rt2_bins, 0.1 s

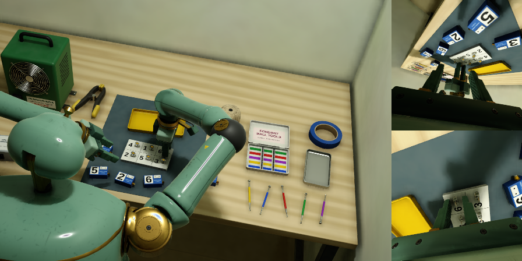R 587 -240 30, 0 0 -100, -99 15 0, 24. L 466 -84 129, 30 -61 -73, 89 45 0, 52. Camera -572 -311 1310, 70 -1 -71, 7 -99 9

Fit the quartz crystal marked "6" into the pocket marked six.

0 128 128 137 128 128 128 200 128 128 128 128 128 128 135
